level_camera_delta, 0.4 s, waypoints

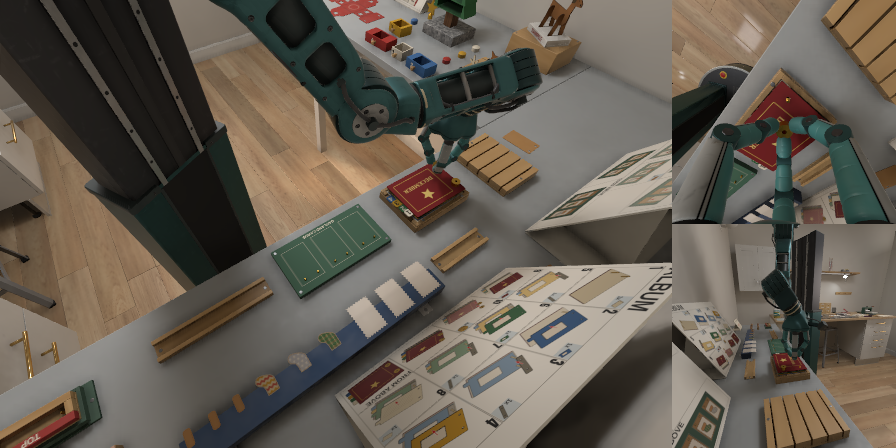R 223 523 529, -2 100 -2, 72 0 -70, 14, tips 0 -15 152, 14 8 152, -13 8 152. Base. Camera 607, -1 82 57, 100 1 0

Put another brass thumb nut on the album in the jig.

R511515520502461499486t500507497i490493495m510495495 B500500500
